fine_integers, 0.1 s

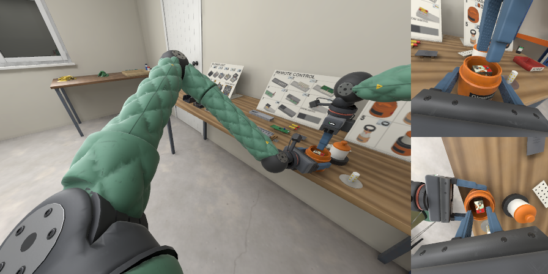R 753 35 105, 0 0 -100, 99 -14 0, 31. L 750 36 42, 84 -52 -17, -53 -85 0, 83. Base. Camera 128 62 425, 62 57 -54, 67 -74 -1
75293,3456,10499,23668,20646,-8,3061,75022,3575,4218,20757,-5906,17551,8324,0,0,0

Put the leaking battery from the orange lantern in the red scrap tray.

75315,3472,10190,23757,20544,50,3061,75062,3596,4169,20803,-5893,17525,7341,-2,-6,-1
